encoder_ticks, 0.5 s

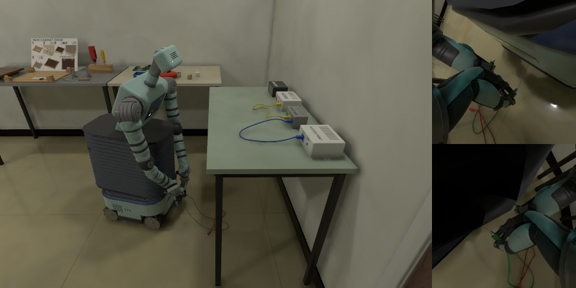R joints 36 4 -54 34 39 -17 -50, 297 -48 136, 8 -25 -96, 8 97 -25, 8, tips 13 29 104, 20 49 105, 6 49 105. L joints 36 3 -49 33 49 -22 -71, 305 50 138, 13 24 -96, 7 97 25, 7, tips 13 -27 106, 20 -47 105, 5 -46 105. Torso joints 18. Base. Camera 846 -1223 1343, -20 84 -50, 97 24 0
2453,2090,1433,2433,2486,1850,1475,8,13,29,104,20,49,105,6,49,105,2459,2084,1487,2427,2609,1795,1241,7,13,-27,106,20,-47,105,5,-46,105,18,0,0,2048

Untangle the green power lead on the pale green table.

2450,2079,1451,2431,2446,1841,1495,0,14,41,100,19,45,104,5,42,102,2459,2078,1494,2425,2572,1791,1271,0,13,-40,102,19,-42,103,5,-39,101,18,52,-2,2048
